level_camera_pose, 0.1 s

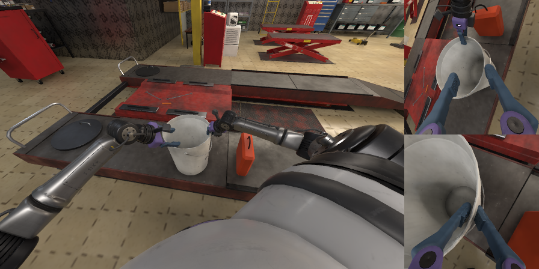R 46 561 551, -33 83 46, 94 31 13, 4. L -123 425 390, 53 68 51, 39 34 -85, 52. Camera 861, 0 72 69, 100 0 0
R512640388467583546594531513004 L469606347553568551539534415052

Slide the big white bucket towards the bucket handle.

R512641387466582545594532513000 L469606348
